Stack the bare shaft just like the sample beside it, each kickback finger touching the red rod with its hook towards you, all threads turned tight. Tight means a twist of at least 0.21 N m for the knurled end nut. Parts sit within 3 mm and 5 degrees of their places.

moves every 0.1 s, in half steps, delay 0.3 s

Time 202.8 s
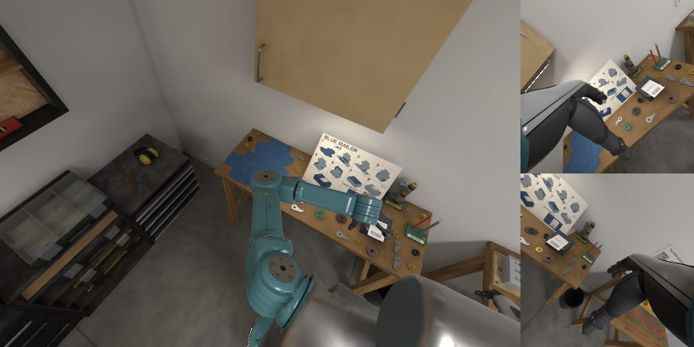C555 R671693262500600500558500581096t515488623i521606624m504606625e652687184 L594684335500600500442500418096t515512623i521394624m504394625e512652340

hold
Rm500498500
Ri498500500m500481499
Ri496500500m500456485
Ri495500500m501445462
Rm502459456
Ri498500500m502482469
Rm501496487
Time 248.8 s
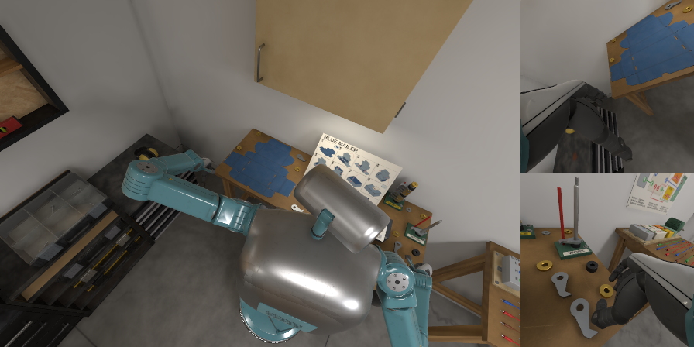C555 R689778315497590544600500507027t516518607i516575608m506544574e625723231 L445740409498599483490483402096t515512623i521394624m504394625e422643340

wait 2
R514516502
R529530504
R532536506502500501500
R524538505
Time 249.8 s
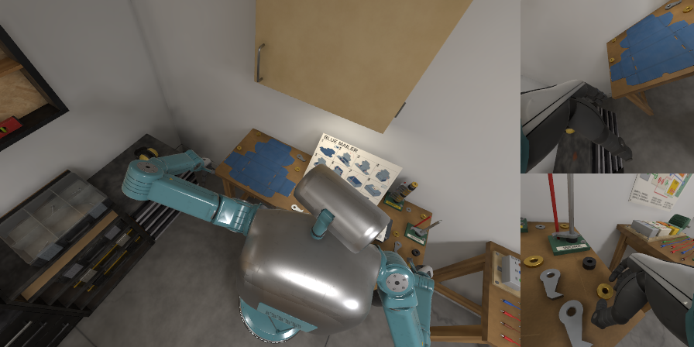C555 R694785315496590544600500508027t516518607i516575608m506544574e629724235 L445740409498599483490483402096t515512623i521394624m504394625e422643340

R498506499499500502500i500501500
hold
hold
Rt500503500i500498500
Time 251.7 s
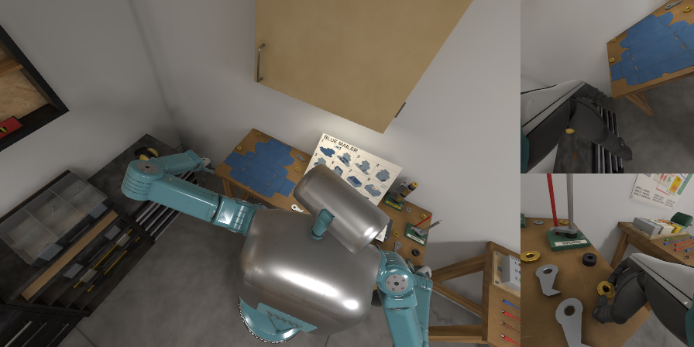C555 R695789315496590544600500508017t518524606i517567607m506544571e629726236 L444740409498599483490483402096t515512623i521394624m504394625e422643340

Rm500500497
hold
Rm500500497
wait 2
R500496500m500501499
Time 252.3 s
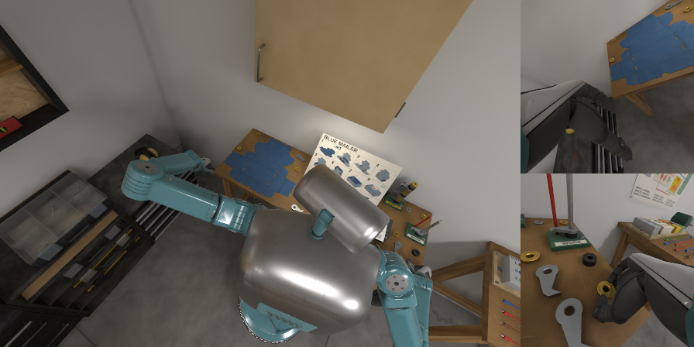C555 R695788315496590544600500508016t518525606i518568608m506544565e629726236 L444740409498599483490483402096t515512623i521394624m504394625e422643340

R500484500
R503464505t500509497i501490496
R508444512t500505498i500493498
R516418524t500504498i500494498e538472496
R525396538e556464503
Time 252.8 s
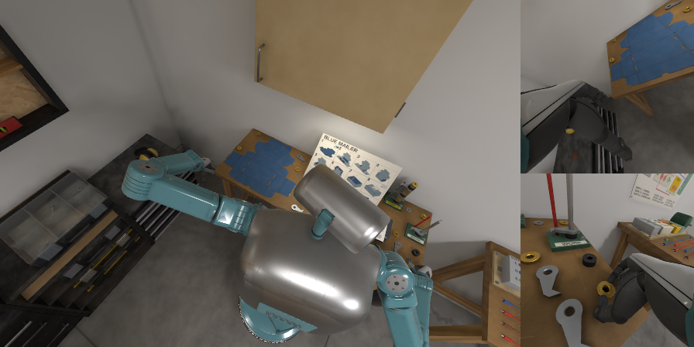C555 R695787315496590544600501508017t517525607i518568608m506545563e630725236 L445740409498599483490483402096t515512623i521394624m504394625e422643340

R532390549e566466515
R538392554t501505498i501493497e573468529
R542398561t501506497i502492496e578466541
R548404566t500505498i501493497e582458553
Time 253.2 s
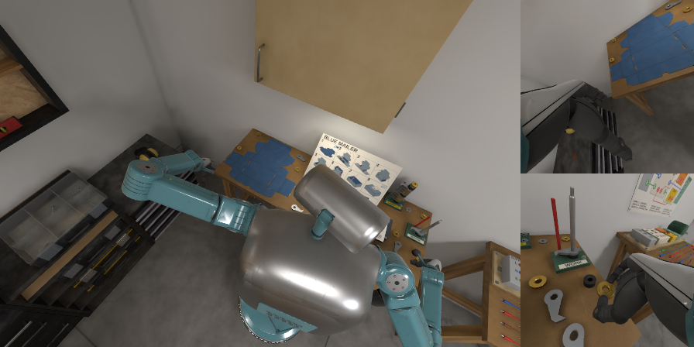C555 R698770320496590544600500508017t517525607i517568608m506545563e637720235 L445740409498599483490483402096t515512623i521394624m504394625e422643340

R556416573t500504498i501494498e584452562
R557430574e580444567
R551450563
R540470548t500506498i501493497
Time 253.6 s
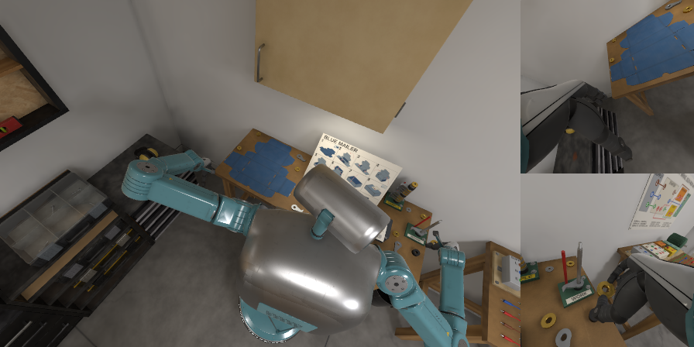C555 R707748333496590544600500508017t518525607i517567608m506545563e653712243 L445740409498599483490483402096t515512623i521394624m504394625e422643340

R526486528t500507497i501492496
R512494513t500508497i502490496
Rt500507497i501492496
R502500501t500504498i501494498
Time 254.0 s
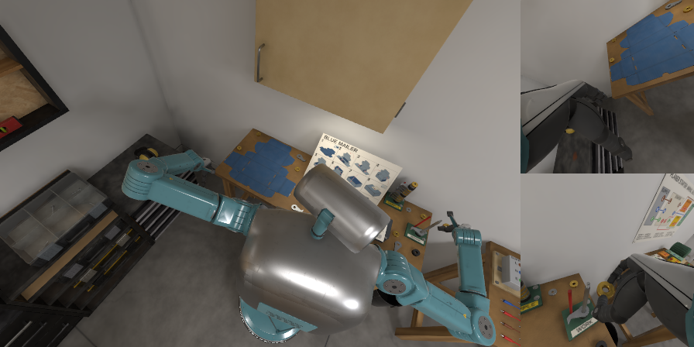C555 R718737347496590543600501508017t518525607i517567608m506545563e667701256 L445740409498599483490483402096t515512623i521394624m504394625e422643340

R500500500
hold
hold
R496508523
R492516543
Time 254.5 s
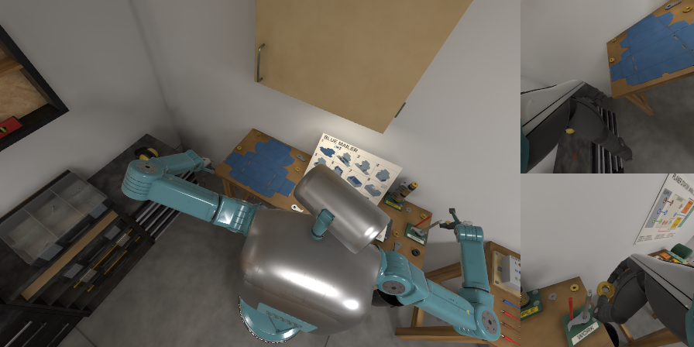C555 R720736349496590544600500508017t517525607i517567608m506545563e669699257 L445740409498599483490483402096t515512623i521394624m504394625e422643340

R495522536500500497500i501494497e516482527
R497526519t500506498i501493497
R498528506500500500500t500505498i501494497
R499528502t500504498
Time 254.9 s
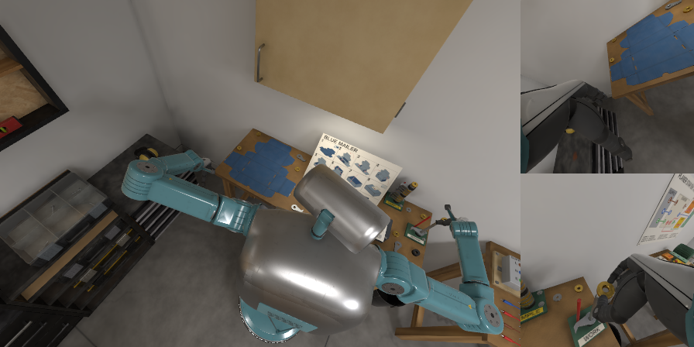C555 R719739354496590544600500508017t517525607i517568608m506545563e671697261 L444740409498599483490483402096t515512623i521394624m504394625e422643340

R500526500
R500530500i501494498
R500546500
R500564500
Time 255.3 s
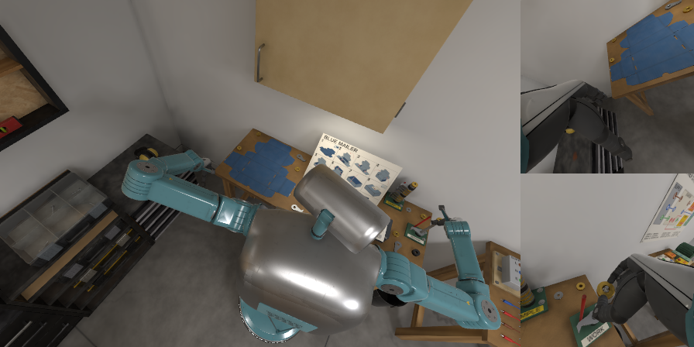C555 R718745356497590543600500508017t517525607i517568608m506545563e671698263 L445740409498599483490483402096t515512623i521394624m504394625e422643340

R500582500
R500590500
R500588500e480546517
R500582500
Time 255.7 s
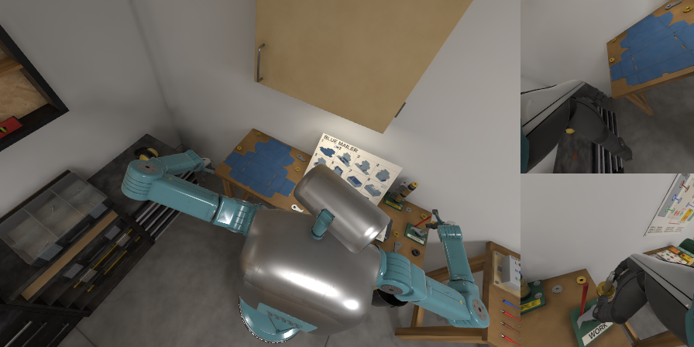C555 R718756356496590543600500508017t517525607i517568608m506545563e669704264 L445740409498599483490483402096t515512623i521394624m504394625e422643340

R500564500
R500544500
R500522500
hold
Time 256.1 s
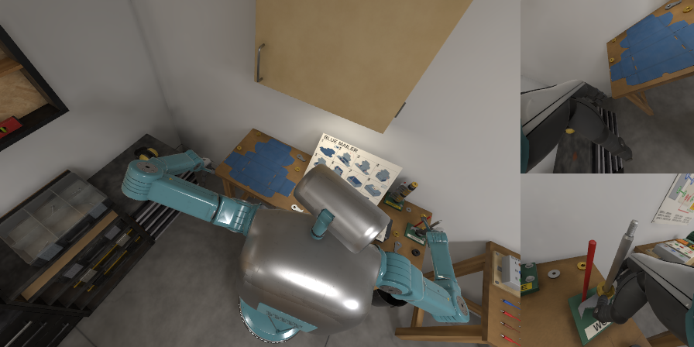C555 R718775355496590543600500508017t517525607i517568608m506545563e665714268 L445740409498599483490483402096t515512623i521394624m504394625e422643340

hold
R500500500i501495498
Rt500501499i500498499
Rt500499500i500501500
Rt500498500
Rt500497500i500502500
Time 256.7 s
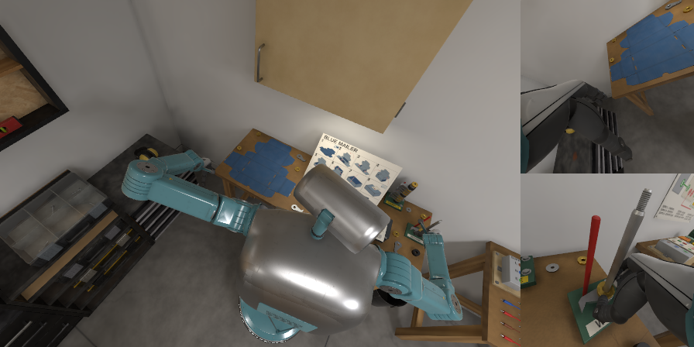C555 R718779355497590544600500508017t517525607i517568608m506545563e663718269 L444740409498599483490483402096t515512623i521394624m504394625e422643340

Rt500497500i500502500
Rt499495500i499506500m500500502
Rm500499506
Rt499498500m500498507
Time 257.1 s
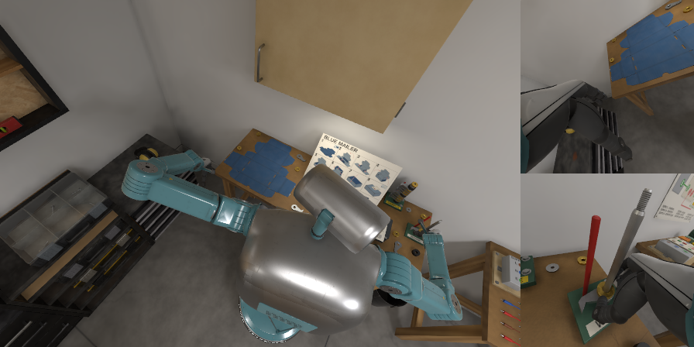C555 R718779356497590544600500508020t517523607i517569608m506545563e663718269 L445740409498599483490483402096t515512623i521394624m504394625e422643340

Rm500499507
Rm500500505
Rm500500504
R500498497
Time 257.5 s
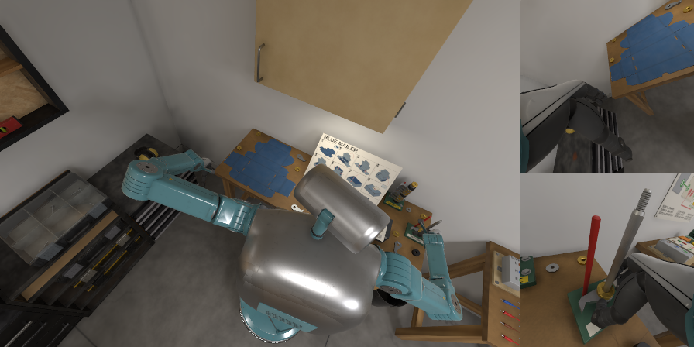C555 R718779356497590544600500508026t517518607i516575608m506544568e663718269 L445740409498599483490483402096t515512623i521394624m504394625e422643340

R501492487
R502486473
R504484469
R502484473
